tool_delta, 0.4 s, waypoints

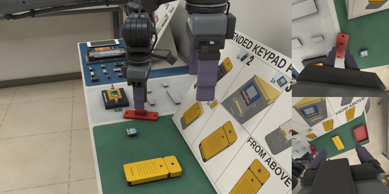R 92 227 477, 0 100 0, -2 0 -100, 94. L -25 424 753, 0 100 0, -18 0 -98, 30. Base. Camera 475, -1 48 88, 100 2 0

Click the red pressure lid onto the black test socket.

R500500500 L499500530500500501500 B500500500
